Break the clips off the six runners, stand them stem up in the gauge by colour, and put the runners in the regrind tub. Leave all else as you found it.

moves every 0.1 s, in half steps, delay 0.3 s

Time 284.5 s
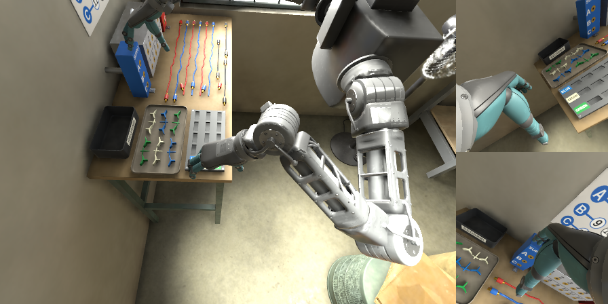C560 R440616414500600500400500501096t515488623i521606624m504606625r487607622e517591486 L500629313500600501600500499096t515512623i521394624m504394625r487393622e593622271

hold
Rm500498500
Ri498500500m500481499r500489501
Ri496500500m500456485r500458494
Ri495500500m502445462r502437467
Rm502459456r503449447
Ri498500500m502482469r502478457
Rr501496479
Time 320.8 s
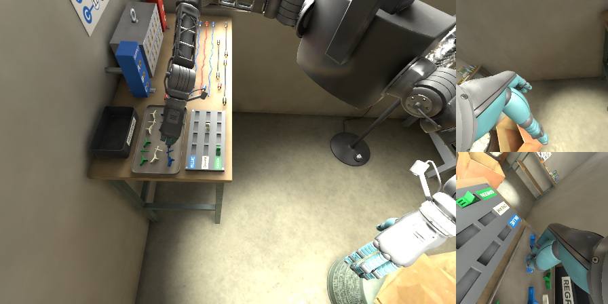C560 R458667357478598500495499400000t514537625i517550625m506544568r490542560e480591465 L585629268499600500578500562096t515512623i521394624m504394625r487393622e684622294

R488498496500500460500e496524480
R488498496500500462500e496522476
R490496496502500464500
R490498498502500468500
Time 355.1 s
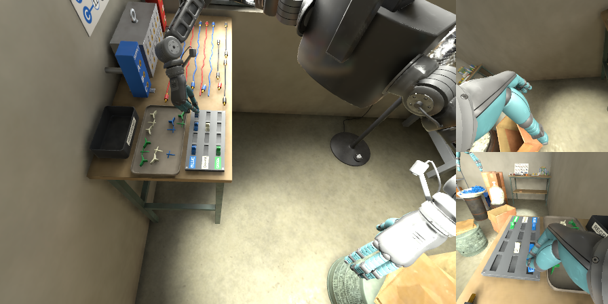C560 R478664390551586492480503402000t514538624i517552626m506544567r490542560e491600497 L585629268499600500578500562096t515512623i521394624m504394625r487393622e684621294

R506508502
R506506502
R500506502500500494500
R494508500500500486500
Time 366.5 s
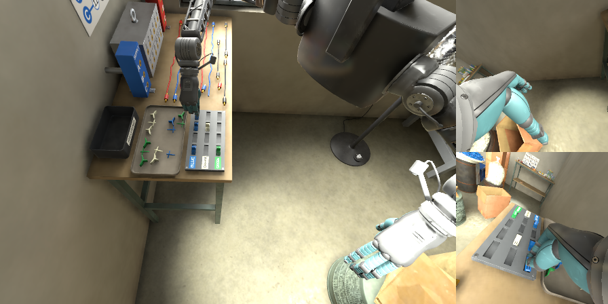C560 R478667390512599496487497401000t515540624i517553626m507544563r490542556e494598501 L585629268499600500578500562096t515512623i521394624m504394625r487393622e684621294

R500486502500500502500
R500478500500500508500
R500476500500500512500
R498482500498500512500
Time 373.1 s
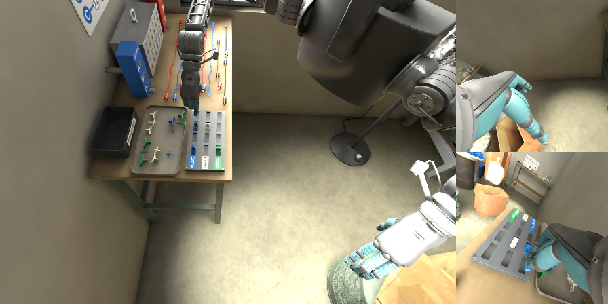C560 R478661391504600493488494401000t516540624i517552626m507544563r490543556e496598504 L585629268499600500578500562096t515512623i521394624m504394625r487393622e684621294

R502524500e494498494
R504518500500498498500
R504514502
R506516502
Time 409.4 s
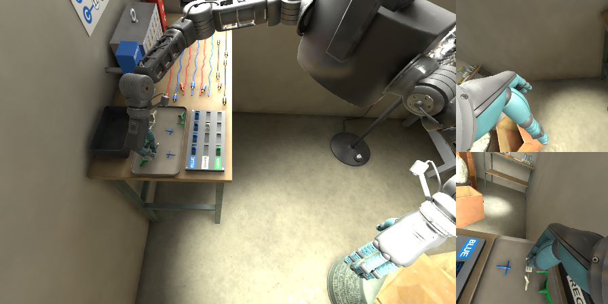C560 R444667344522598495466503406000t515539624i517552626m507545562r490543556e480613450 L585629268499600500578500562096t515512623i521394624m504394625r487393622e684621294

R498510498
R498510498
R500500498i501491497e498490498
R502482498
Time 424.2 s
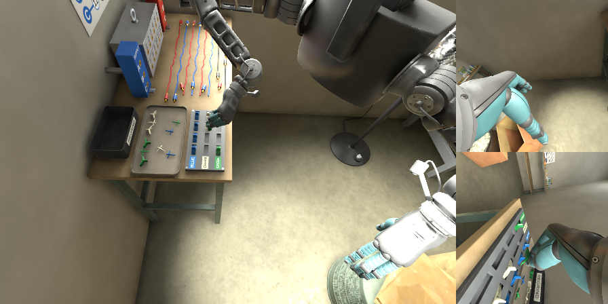C560 R493658370427568497496491400000t515540625i516554626m507544567r490542560e480598469 L585629268500600500578500562096t515512623i521394624m504394625r487393622e685620294

R508512496
R502506498
hold
hold
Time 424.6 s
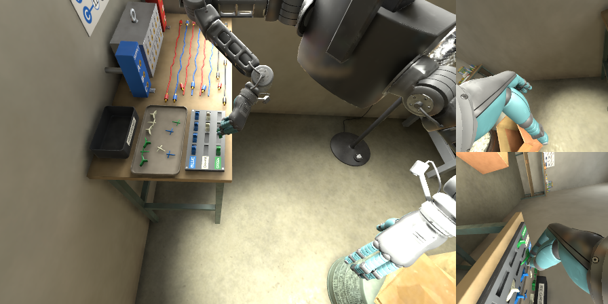C560 R501660364428569495498490400000t515540625i516554626m507544567r490542560e479600457 L585629268499600500578500562096t515512623i521394624m504394625r487393622e685621294

hold
hold
R500502500502500506500
R502506500502498512500
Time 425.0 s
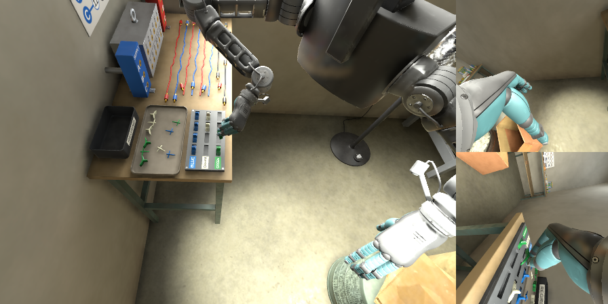C560 R501660364428569495498490401000t515540625i516554626m507544567r490542560e479600456 L585629268499600500578500562096t515512623i521394624m504394625r487393622e684621294

R504508500500498518500
R504510502500498522500
R502510502500498524500
R502510500502498524500
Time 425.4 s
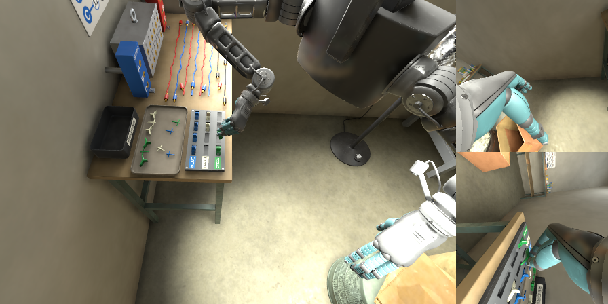C560 R501661364424565495499491400000t515540625i516554626m507544567r490542560e479601455 L585629268499600500578500562096t515512623i521394624m504394625r487393622e684621294

R502510500502500524500
R502510500502500524500
R502510500500498524500
R500510500500498524500e504520478
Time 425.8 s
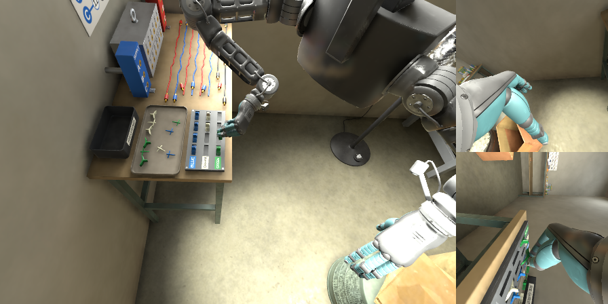C560 R501662364415552494502491400000t515540625i516554626m507544567r490542560e479604449 L585629268499600500578500562096t515512623i521394624m504394625r487393622e684621294

R500510502502498524500e508534488
R502512502502498522500e508540496
R500516500500500516500e506538502
R498520500500500510500e506532504
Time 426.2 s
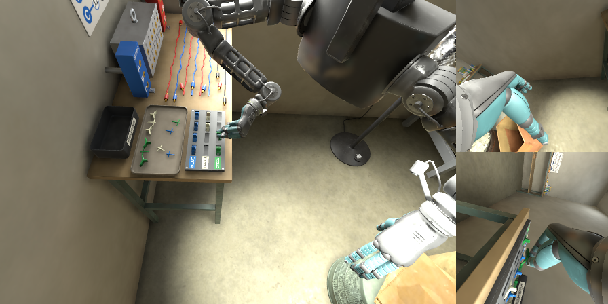C560 R501663364407537493504492400000t515540625i516554626m507544567r490542560e480607443 L585629268499600500578500562096t515512623i521394624m504394625r487393622e684621294

R494516500e504522510
R494510500e502518516
R494506500e502516518
R494504500e504516516
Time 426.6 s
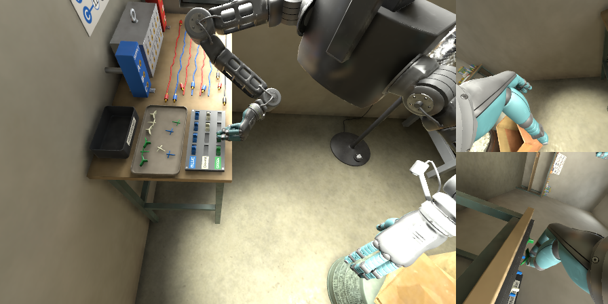C560 R501666364404527493506493400000t515540625i516554626m507544567r490542560e481615443 L585629268499600500578500562096t515512623i521394624m504394625r487393622e685621294

R498506500500500510500e506524510
R502510500500500518500e512536502
R504508500500500516500t501505498i501494498e510528498
Rt501506498i501493497
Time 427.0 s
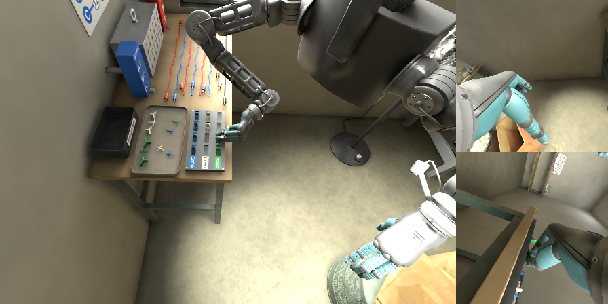C560 R500667364404526493506493400000t515540625i516554626m507544567r490542560e482618446 L585629268499600500578500562096t515512623i521394624m504394625r487393622e685621294

Rt502507498i502492497m500500499r500500499
Rt502508498i502491497m500500498r500501498
Rt501506498i501493498
Rt500502499i500497499m500500501r500500501
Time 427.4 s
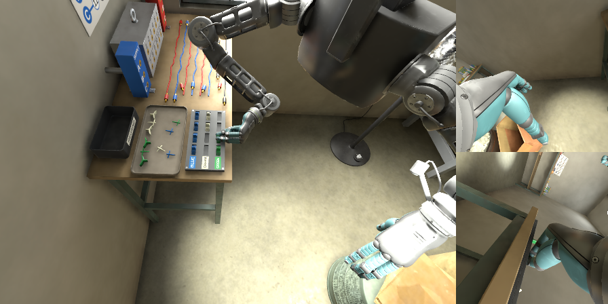C560 R500668364402518493506494400000t515541624i516554626m507544567r490542560e484623446 L585629268499600500578500562096t515512623i521394624m504394625r487393622e685621294

Rt500498500i500501500
Rt500496500i499503500
R500502500t500495500i499505500
Rt501492500i499507499m500500502r500499503
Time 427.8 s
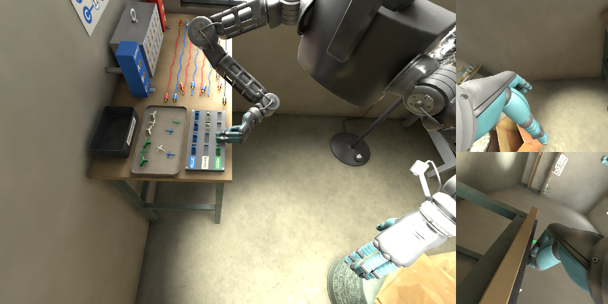C560 R500668364402518493506494400000t515540624i516555626m507544567r490542560e483623446 L585629268499600500578500562096t515512623i521394624m504394625r487393622e685621294

Rt500494500r500499504
Ri500503500m500500502r500499504
R500496500t500499500m500500502r500499503
R500480500
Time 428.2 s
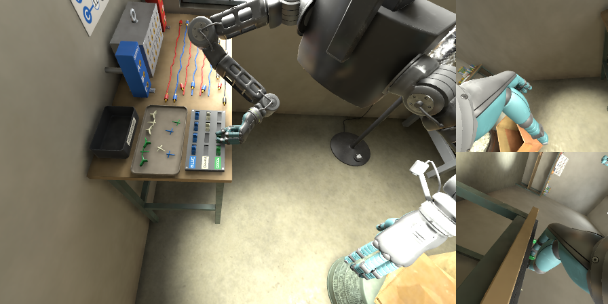C560 R500668365402518493506494400003t515534624i516560625m507544568r490541562e484623446 L585629268499600500578500562096t515512623i521394624m504394625r487393622e685621294

R496464500500500498500m499500502
R482456502500500490500m499500502r500500501
R464458504500502478500m500500502
R448470507500504468500m500500502
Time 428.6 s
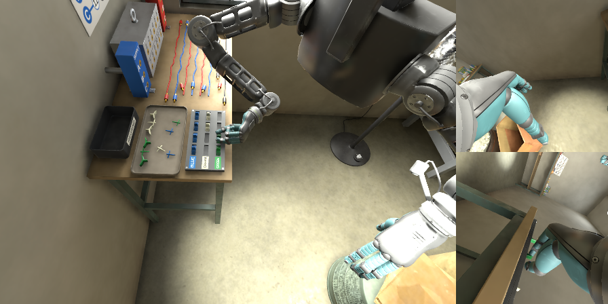C560 R501666364402518493506494400006t515532624i516562626m507544571r490540565e483623446 L585629268499600500578500562096t515512623i521394624m504394625r487393622e685621294

R438484507500504464500e491452570
R436494507498504462500
R434494505498504460500m500499501
R434494507500502460500
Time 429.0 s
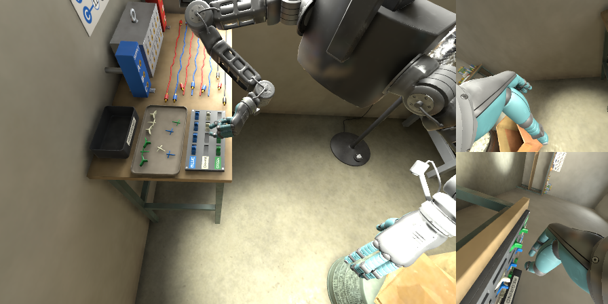C560 R491660366407537495503493400006t515532624i516562626m506544573r490540566e481613459 L585629268499600500578500562096t515512623i521394624m504394625r487393622e685621294

R434494507500502460500
R434494507498504460500
R434494507498504460500
R434494507498504460500
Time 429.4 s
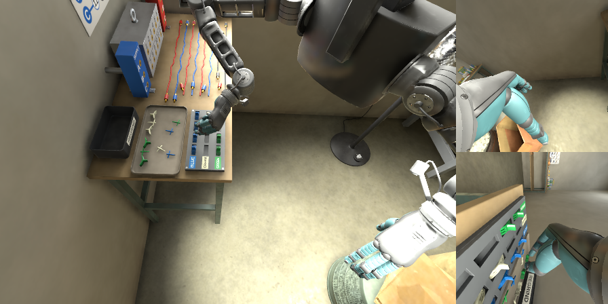C560 R480660367419558497499493400006t515532624i516562626m506543574r490540566e481607470 L585629268499600500578500562096t515512623i521394624m504394625r487393622e685621294

R432496507500504460500
R432496507500504460500e504470516
R432494505498504462500
R432496507498504462500
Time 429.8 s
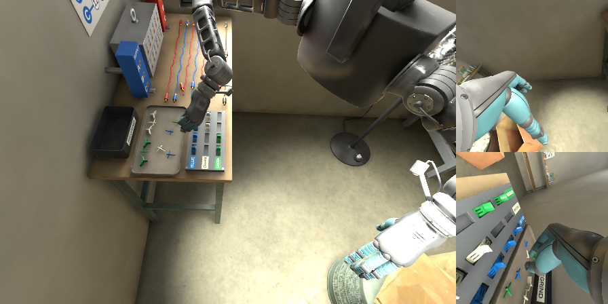C560 R467659369438579499494493400006t515532624i516562626m506543574r490540566e483602480 L585629268499600500578500562096t515512623i521394624m504394625r487393622e685621294

R432498507500504460500
R432498505500504460500
R432498505498504460500
R432498507498504460500
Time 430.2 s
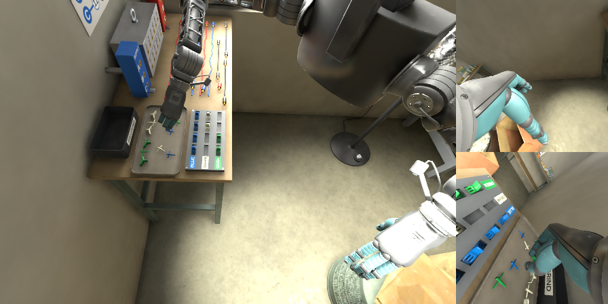C560 R454659370462592500490496401006t515532624i516562626m506543574r490540566e484597482 L585629268499600500578500562096t515512623i521394624m504394625r487393622e684621294

R434500507500504460500
R440506505500504464500
R452516503500502472500
R472526504498502484500
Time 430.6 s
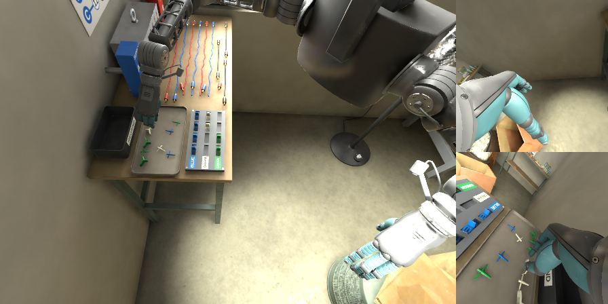C560 R439659372493600501486500401006t515532624i516562626m506543574r490540566e482596475 L585629268499600500578500562096t515512623i521394624m504394625r487393622e684621294

R490530502
R500522500500500498500
R502510500
hold
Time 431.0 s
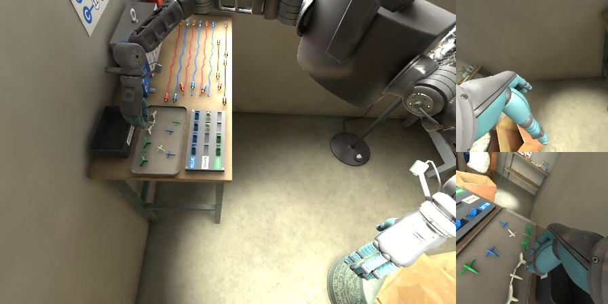C560 R433664372507600500484501401006t515532624i516562626m506543574r490540566e480600470 L585629268499600500578500562096t515512623i521394624m504394625r487393622e684621294

hold
hold
hold
R498500498
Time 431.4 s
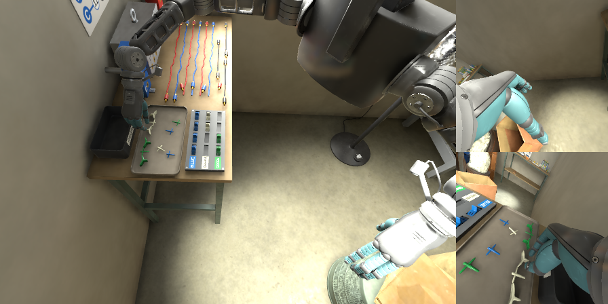C560 R433665372507600500485501401006t515532624i516562626m506543574r490540566e480601469 L585629268499600500578500562096t515512623i521394624m504394625r487393622e685621294

hold
R500500500
R502502500
R500514498500500502500
R500524496
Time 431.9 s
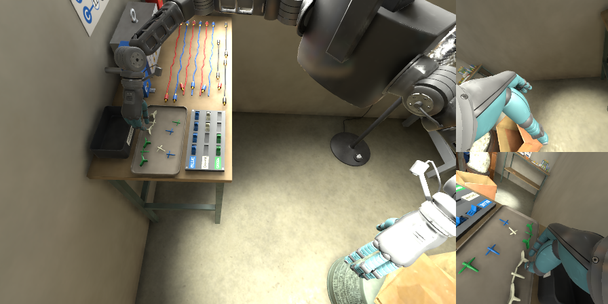C560 R433665372507600500485501401006t515532624i516562626m506543574r490540566e480601469 L585629268499600500578500562096t515512623i521394624m504394625r487393622e685621294

R500528496
R500524498
hold
R498504500
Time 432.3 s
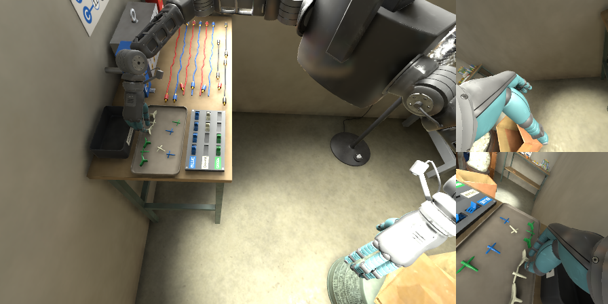C560 R433669372506600500485501401006t515532624i516562626m506543574r490540566e480602468 L585629268499600500578500562096t515512623i521394624m504394625r487393622e685621294

hold
hold
Rt500502500i500497500
Rt500504500i500495500
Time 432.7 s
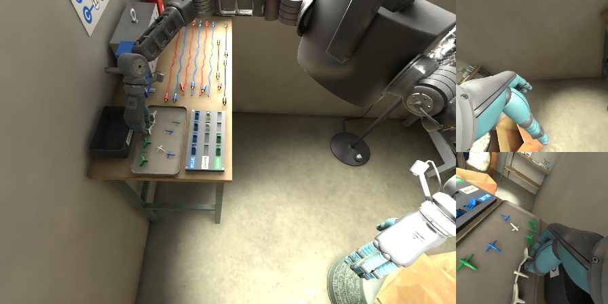C560 R433670372506600500485501401006t515532624i516562626m506543574r490540566e480603468 L585629268499600500578500562096t515512623i521394624m504394625r487393622e685621294

Rt500504500i500494500
Rt500504500i501494500
Rt500504500i501494500
Rt500504500i501494499
Rt500504500
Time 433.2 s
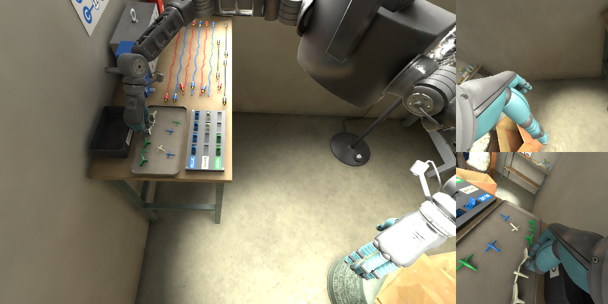C560 R433670372506600500485501401000t515535624i516557626m506543574r490540566e480603468 L585629268499600500578500562096t515512623i521394624m504394625r487393622e685621294

Rt500501500
Rt501505498i501493498m500500499r500500499
Rt501509496i502489496m500500497r500500497
hold
Rt500507498i501493498m500500497r500500497
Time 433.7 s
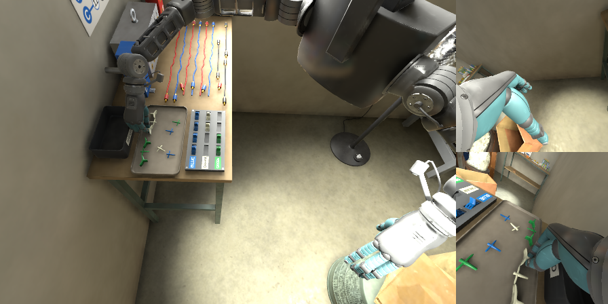C560 R433670372506600500485501401000t515538625i517553626m506543574r490540566e480603468 L585629268499600500578500562096t515512623i521394624m504394625r487393622e685621294

Rt500505499i500496499m500500497r500500497
R502496500500500504500m500500497e500488504
R504490500500500510500m500500497r500501498
R504482500500500516500
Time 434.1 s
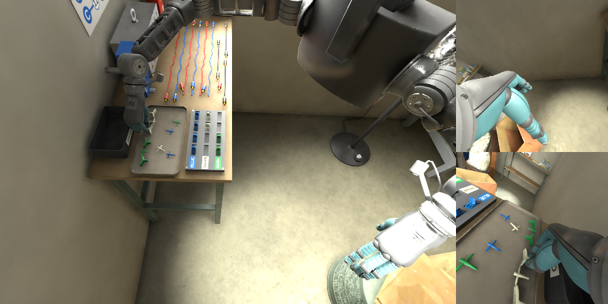C560 R433670372506600500485501401000t515538624i517551626m506543571r490540563e480603468 L585629268499600500578500562096t515512623i521394624m504394625r487393622e684621294

R506478500500500520500
R508474500500500524500
R510478500502500524500
R512484502502500526500
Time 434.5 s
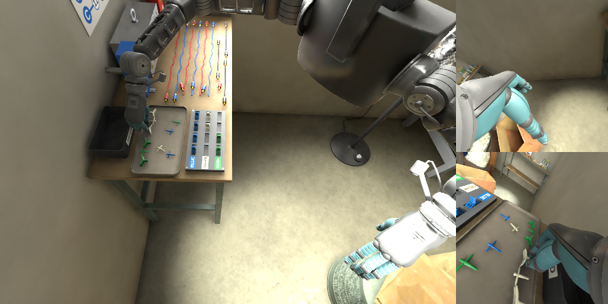C560 R433669372500600500485500401000t515538624i517552626m506543568r490541560e480601470 L585629268499600500578500562096t515512623i521394624m504394625r487393622e685621294

R518492502502500532500
R524498502502500536500
R528498502502500536500
R526500502502500536500
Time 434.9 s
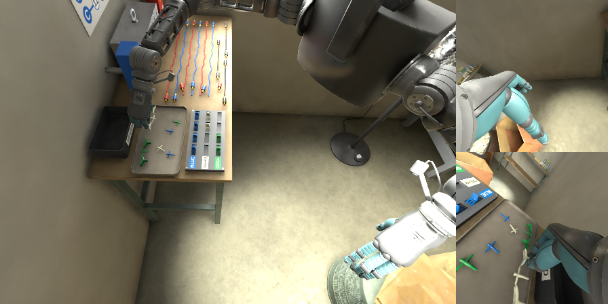C560 R434664372480598501485498401000t515538624i517552626m506543567r490541560e482596476 L585629268499600500578500562096t515512623i521394624m504394625r487393622e685621294

R524500504502500538500t501506498
R524502502502500538500t501505499
R524500502502500538500
R524502502502500538500
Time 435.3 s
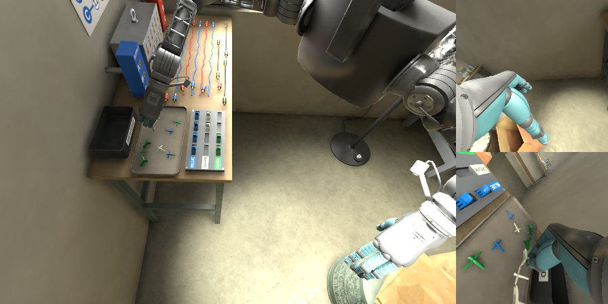C560 R438663372458591502485496401000t515538624i517552626m506543567r490541560e483597479 L585629268499600500578500562096t515512623i521394624m504394625r487393622e685621294

R522502504500500538500t501505498i501496499m500501501
R520504502500500534500e500514498
R516508502502500530500
R512516500502498522500
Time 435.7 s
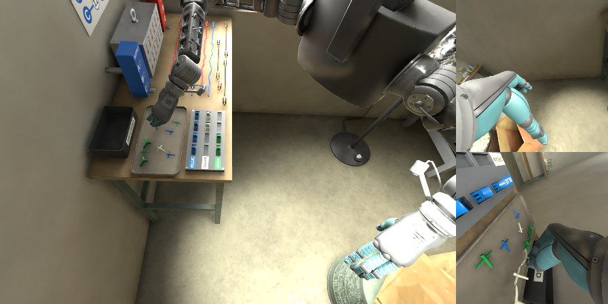C560 R442663373436577503487493401000t515538625i517552626m506543567r490541560e484600482 L585629268499600500578500562096t515512623i521394624m504394625r487393622e685621294

R506526500
R502528502500500502500
R498520500
R502514500
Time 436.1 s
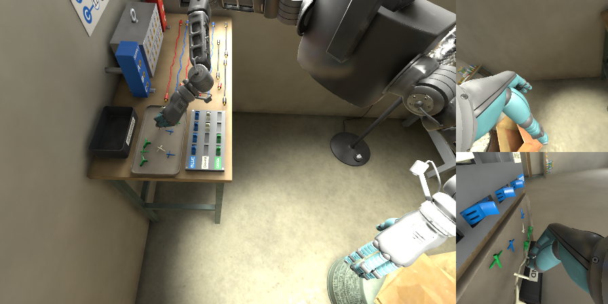C560 R445664373421562503489490401000t515538624i517552626m506544568r490541560e484604481 L585629268499600500578500562096t515512623i521394624m504394625r487393622e685621294

R506512498
R508510498
R510508496
R512508496t503507498i500495498m500500499
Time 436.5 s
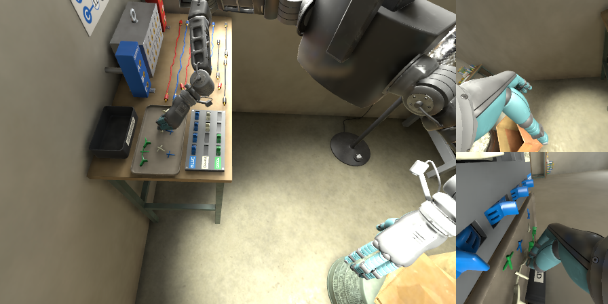C560 R446668373421561502489490401000t515538624i517552626m506544568r490541560e484606480 L585629268499600500578500562096t515512623i521394624m504394625r487393622e685621294

Rt504508498i501494498r500501499
R508498498t504509498i501493498m500500498r500501498
R506480500t504509497i501492497m500500497
R514462494t504509497i502490497r500501498
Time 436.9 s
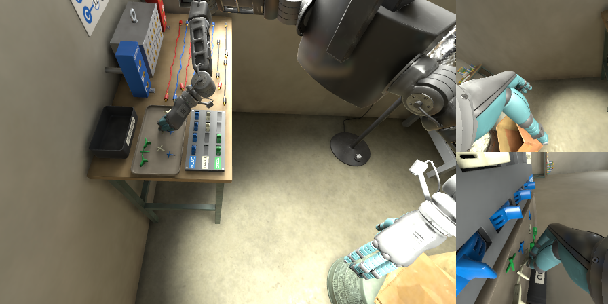C560 R447669373420560503489490401000t514538624i517552626m506544568r490541560e484606479 L585629268499600500578500562096t515512623i521394624m504394625r487393622e685621294

R528450486500498498500t502507498i501494498m500500498
R554456473500496496500t502505498i500498499m501500500
R576476461500494494500t502506498i500497499m500500502r500499502e488494470
R591490455500494494500t502505499e485496452
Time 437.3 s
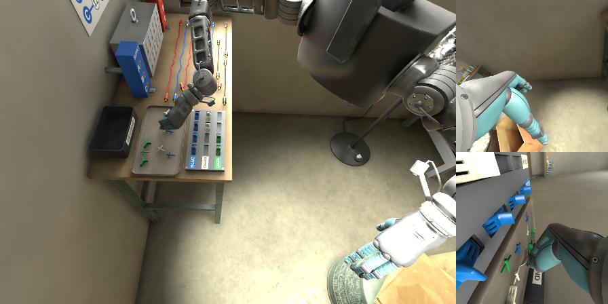C560 R449664372421561502489490401000t515538624i517550625m506544565r490543558e484604480 L585629268499600500578500562096t515512623i521394624m504394625r487393622e685621294

R595496453500494494500m500500502r500499502
R595496453500492494500
R595496453500492492500
R589496457498494492500e491506438
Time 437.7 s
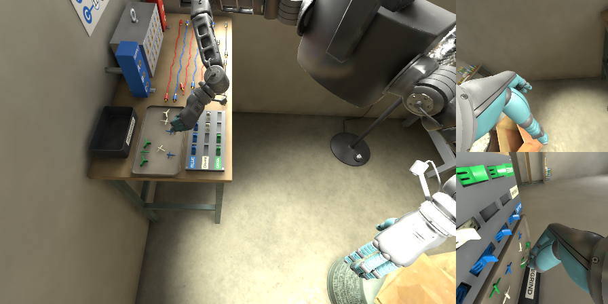C560 R462659365423564499493490401000t515539624i516553626m506544566r490542559e482604475 L585629268499600500578500562096t515512623i521394624m504394625r487393622e685621294

R578496461498494494500
R558500471500496496500
R534510484
R516512494500498498500
